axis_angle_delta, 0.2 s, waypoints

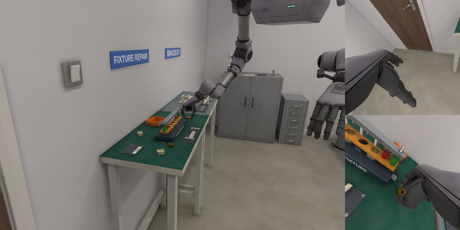R 200 -425 37, 0 0 -100, 57 -82 0, 20, tips 15 30 124, 22 64 125, 5 65 125, -12 43 56, -28 40 51. L 381 348 240, 0 0 -100, -100 0 0, 96, tips 15 12 123, 26 -105 124, 5 -106 125, -16 -106 122, -40 -102 103. Base. Camera 1115 560 476, -59 -75 -30, -78 62 1

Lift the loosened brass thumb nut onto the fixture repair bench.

right position: 0.0 0.0 -1.7; rotation: -0.11 0.57 0.81 0.1; gripper: 0.5; thumb: 0.3 2.5 -1.0; index: -0.1 -1.3 -0.4; middle: 0.0 -1.3 -0.5; ring: 0.0 0.0 0.0; little: 0.0 0.0 0.0
left position: 0.0 0.0 0.0; rotation: -0.90 0.38 -0.23 0.1
base: 0.0 0.0 0.0
